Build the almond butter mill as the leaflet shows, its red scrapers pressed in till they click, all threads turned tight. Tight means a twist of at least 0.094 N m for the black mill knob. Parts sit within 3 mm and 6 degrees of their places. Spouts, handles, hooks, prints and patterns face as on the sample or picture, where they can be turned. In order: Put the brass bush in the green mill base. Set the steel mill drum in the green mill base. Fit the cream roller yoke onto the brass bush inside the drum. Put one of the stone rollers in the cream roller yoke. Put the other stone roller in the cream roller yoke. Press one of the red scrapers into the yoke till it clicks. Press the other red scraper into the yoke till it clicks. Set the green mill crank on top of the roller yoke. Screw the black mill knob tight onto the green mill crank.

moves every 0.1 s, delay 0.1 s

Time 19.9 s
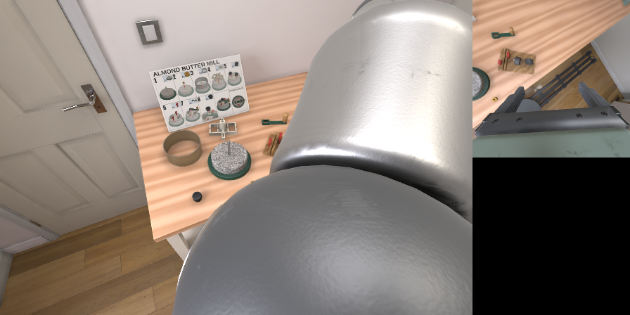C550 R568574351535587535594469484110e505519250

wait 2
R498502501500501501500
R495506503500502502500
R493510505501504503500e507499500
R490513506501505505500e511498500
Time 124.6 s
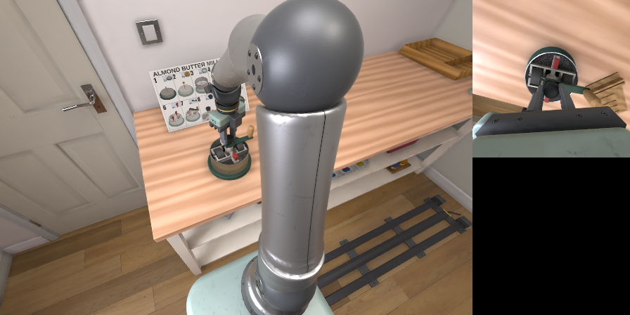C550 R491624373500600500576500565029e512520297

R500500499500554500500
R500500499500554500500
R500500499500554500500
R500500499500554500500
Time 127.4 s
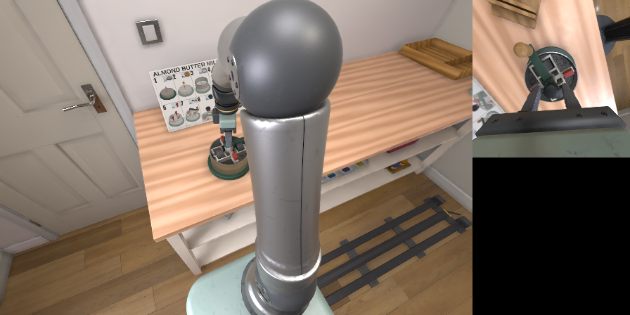C550 R491624373500600500515500401043e508521296

R500500500499445500500
R500500500499446500500
R500500500500446500500
R500500500500446500500
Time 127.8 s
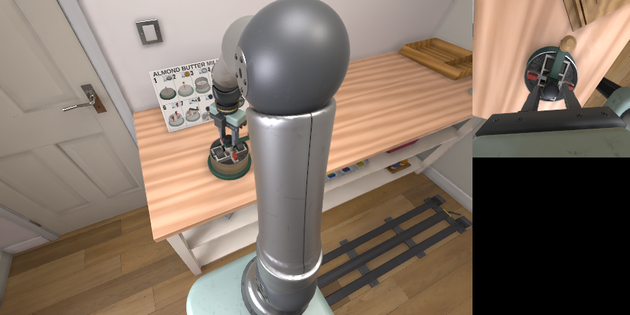C550 R491624373500600500588500453043e510520296

R500500500500446500500
R500500500500445500500
R500500500500445500500
R500500500500446500500
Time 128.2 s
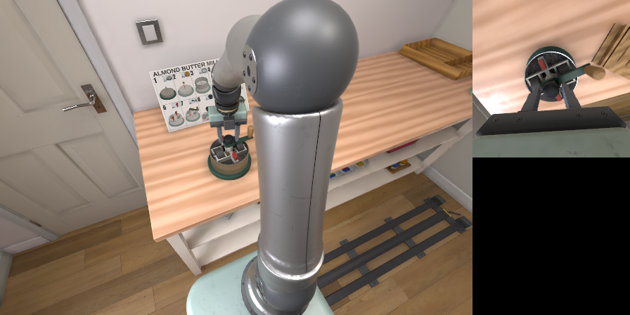C550 R491624373500600500597500525043e511520297

R500500500500446500500
R500500500500445500500
R500500500500446500500
R500500500500446500500
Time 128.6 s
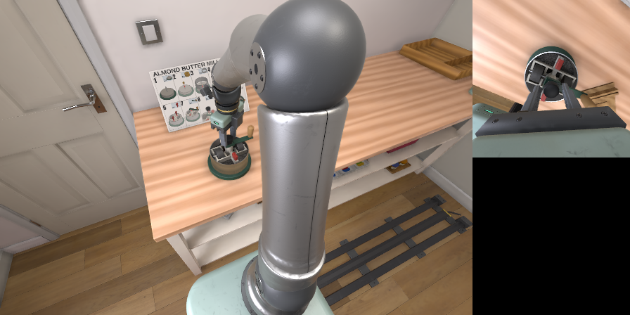C550 R491624373500600500538500593043e514520297

R500500500500445500500
R500501500500445500500
R500500500500446500500
R500500500500446500500
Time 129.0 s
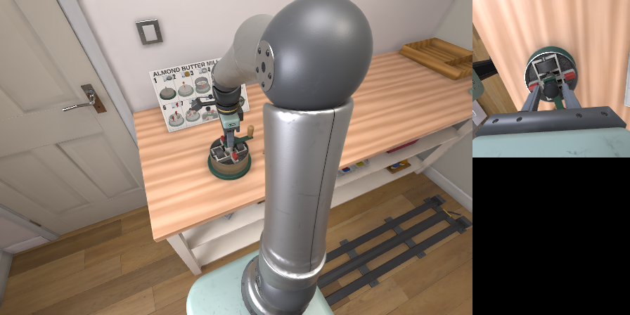C550 R491624373500600500466500594043e515520298

R500500500500448500500
R500500500500456500500
R500500500500468500500
R500500500500483500500
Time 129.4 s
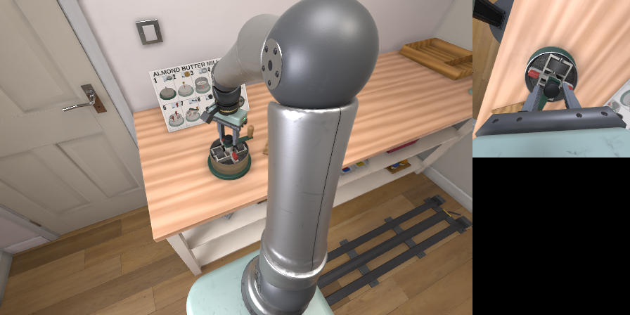C550 R491624373500600500413500549043e516520298

hold
hold
R500500500500500500460
R500500500500500500460
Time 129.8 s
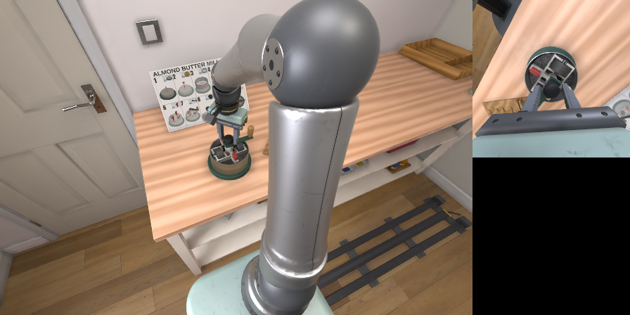C550 R491624373500600500408500540040e517520298

R500500500500500500460
hold
R500500500500502500500
R500500500500512500500
R500500500500524500500
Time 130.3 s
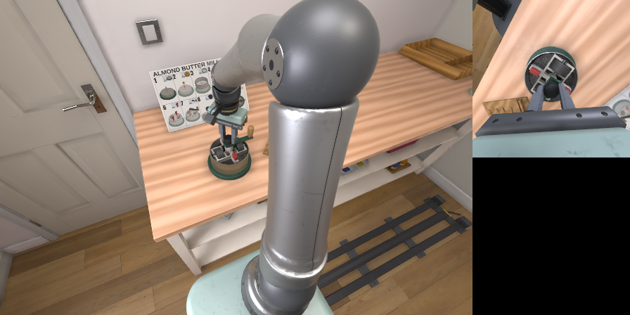C550 R491624373500600500409500541029e517520298

R500500500500538500500
R500500500500549500500
R500500500500553500500
R500500500500554500500
